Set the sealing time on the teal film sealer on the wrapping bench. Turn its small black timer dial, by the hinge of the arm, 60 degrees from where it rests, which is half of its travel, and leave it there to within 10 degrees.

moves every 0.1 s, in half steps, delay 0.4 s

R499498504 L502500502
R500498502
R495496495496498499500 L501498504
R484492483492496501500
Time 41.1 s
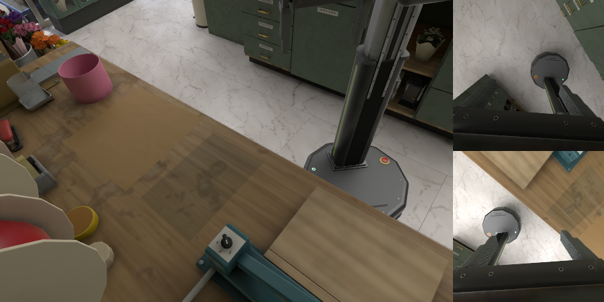C550 R534575369500600500400500494110e504495431 L714575392500600500400500494110e740478446

R470486469486494500500
R458482455482492501500
R446480445477492503500
R434476439473492504500
R423476436473492504500 L502500502
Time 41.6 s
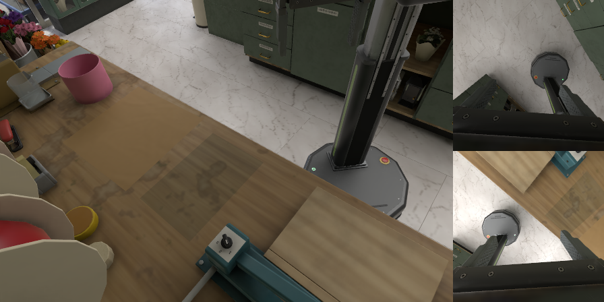C550 R531573364500600494400500491110e501499432 L714575392500600500400500494110e740478446

R411480434473492506500
R405488437472494508500e463592490
R400500440476498509500e469610481
R397514446481500507500e476610472
R400532450487502508500e485614463
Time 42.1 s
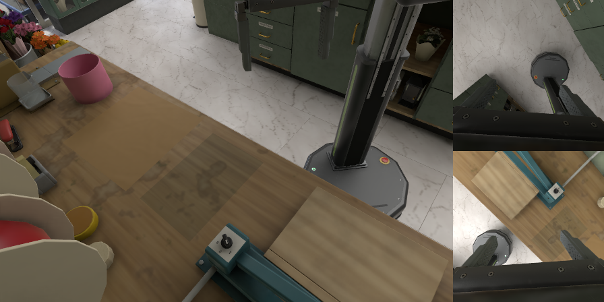C550 R511567346499596471401494484110e491515432 L714575392500600500400500494110e740478446

R410550454491502507500
R426566458497502506500
R443582461503500505500
R465592464510498503500
R485598467514496500500
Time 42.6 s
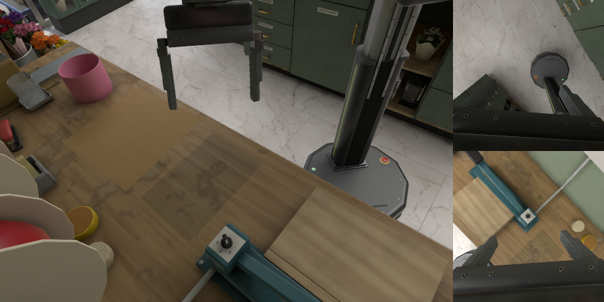C550 R483574330495590456402487485110e486545424 L713575392500600500400500494110e740478446

R503598470514494500500
R518594474516492500500
R527584480518492499500
R533572483516490498500
R534558487514490498500
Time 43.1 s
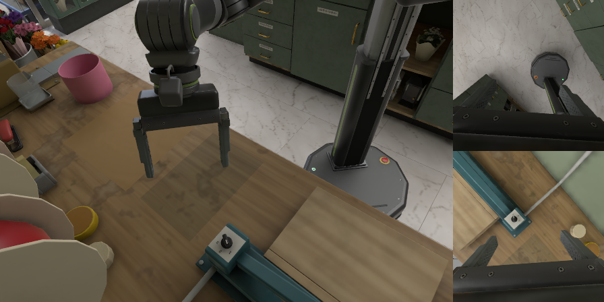C550 R475600319495594465403488480110e494570407 L714575391500600500400500494110e741478446

R532544491510492498500
R525530496508494499500
R514514500
R508502501
R504498503500500500500
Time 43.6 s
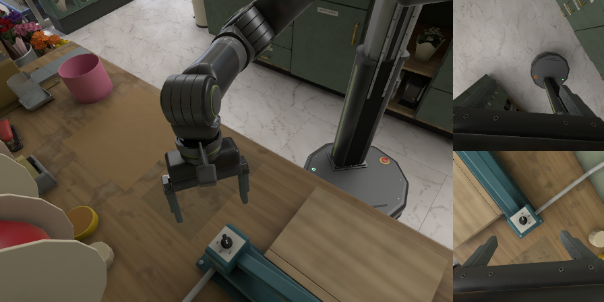C550 R483619314500598479405494470110e505581394 L714575392500600500400500494110e740478446

hold
hold
hold
hold
R503496505
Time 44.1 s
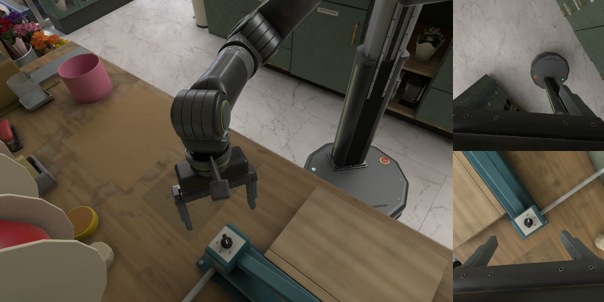C550 R484621313500598481405494469110e506582393 L714575392500600500400500494110e740478446

R505494507
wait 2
R502498502
hold
R502506500500500500460
R501524496500500500460
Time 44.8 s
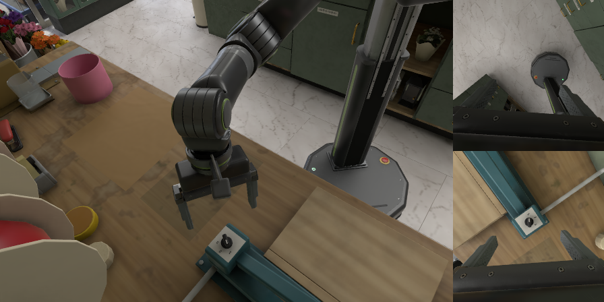C550 R485621314500598481405494469110e506582393 L714575392500600500400500494110e740478446

R500544490500500500460
R500558488
R502558490498500502460
R501548492498500502460
R501536496500500500470
R502524498
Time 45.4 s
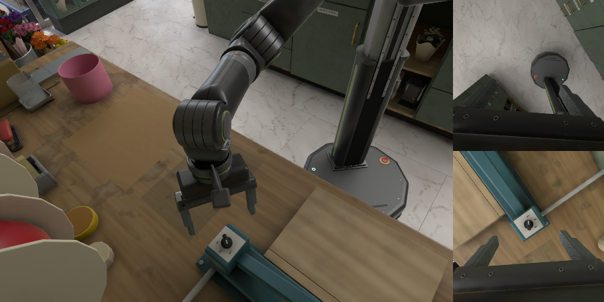C550 R484629312501598481405495469092e510585390 L714575392500600500400500494110e740478446

R504512499
R502504500
hold
hold
R501496504500502500466
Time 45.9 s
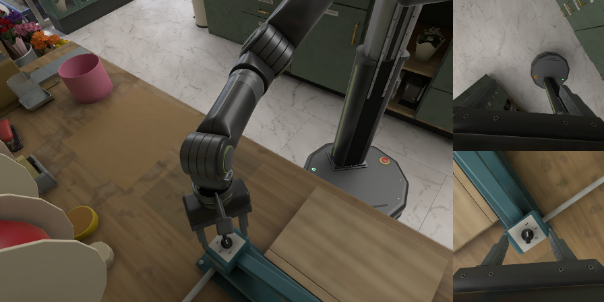C550 R484640310501598481405495468070e513587387 L714575392500600500400500494110e741478446

hold
hold
hold
hold
hold
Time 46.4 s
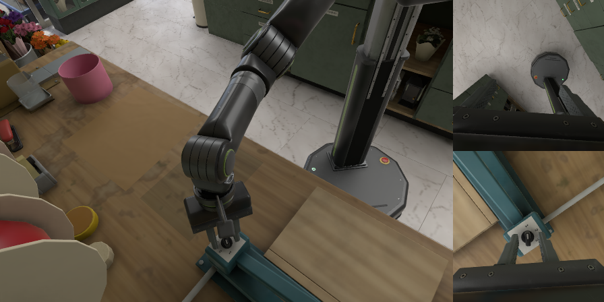C550 R484641309501598481405495469020e513587387 L714575392500600500400500494110e741478446

R500496502500500502497
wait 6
R500496502498516500500
R500496502499534496500
R500496502499552492497
R500496502500568488497
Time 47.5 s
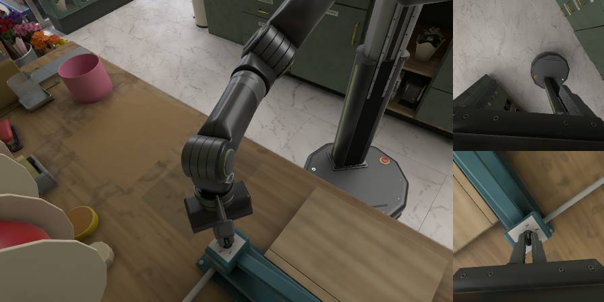C550 R484641309501598481405495469010e513587387 L714575392500600500400500494110e740478446

R500496502500576486500
R500496502500576486500
R500498502500570488500
R499498504500560490500
R499498504500544490500
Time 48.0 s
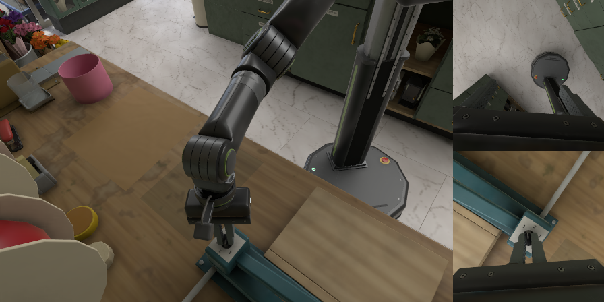C550 R484641309501598482402504521010e513587387 L714575392500600500400500494110e740478446

R499498504499530492500
R499498504501516496500
hold
hold
hold
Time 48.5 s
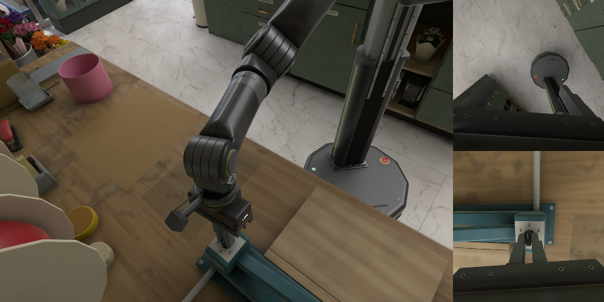C550 R484641309500598482424512564010e513587387 L714575392500600500400500494110e740478446

R499496504500502500530
hold
hold
hold
hold
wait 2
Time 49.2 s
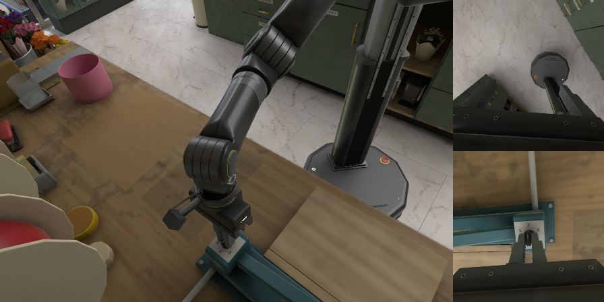C550 R484641309500598482426512566010e514587387 L714575392500600500400500494110e740478446

R502498502
hold
hold
R503488505
R503472509
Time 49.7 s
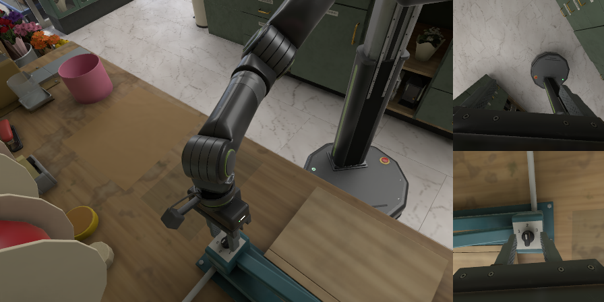C550 R484640310500598482426512566040e513587387 L713575392500600500400500494110e741478446

R502452512
R502432516
R501418518
R503414519
R504426515
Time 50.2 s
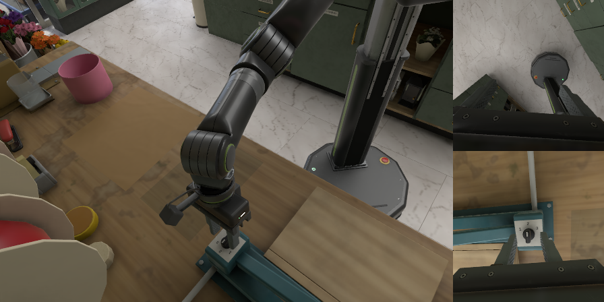C550 R484635310500598482426512566040e511586389 L714575392500600500400500494110e741478446

R502444510
R503464509
hold
hold
hold
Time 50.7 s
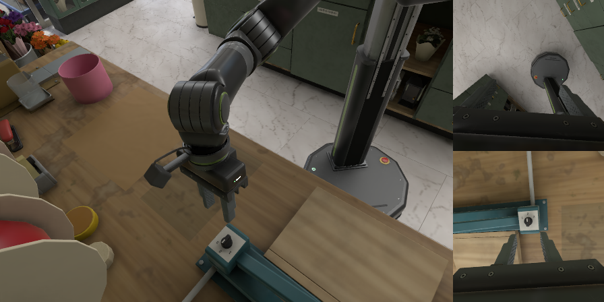C550 R484615314500598482426512566040e505579392 L714575392500600500400500494110e740478446

hold
hold
hold
hold
hold
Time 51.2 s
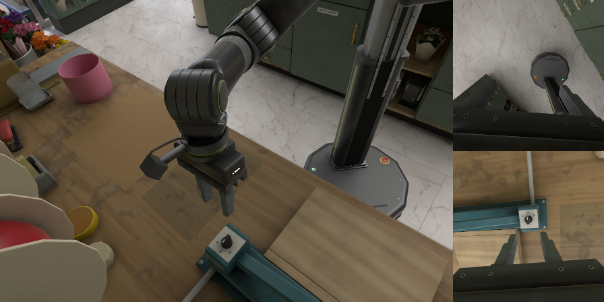C550 R484614314500598482426512566040e505579392 L714575392500600500400500494110e740478446

hold
hold
hold
hold
hold
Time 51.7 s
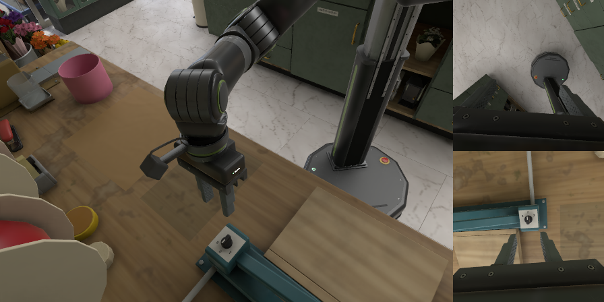C550 R484614314500598482426512566040e505579392 L714575392500600500400500494110e740478446

done
